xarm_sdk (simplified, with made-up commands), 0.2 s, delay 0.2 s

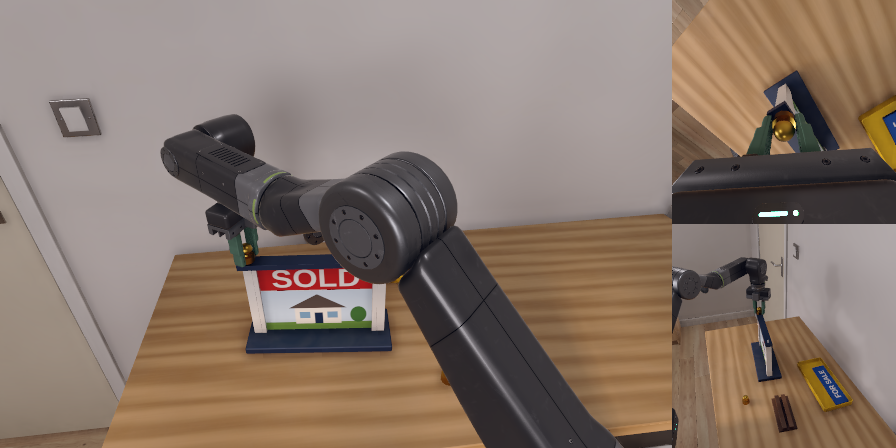R 586 456 218, 0 0 -100, 87 -49 0, 29. Camera -43 293 682, 84 -1 -54, -3 -100 -3
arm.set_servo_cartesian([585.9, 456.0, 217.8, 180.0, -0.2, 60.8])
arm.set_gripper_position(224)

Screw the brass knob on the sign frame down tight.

arm.set_servo_cartesian([584.7, 455.6, 217.6, 180.0, -0.1, 80.8])
arm.set_gripper_position(316)
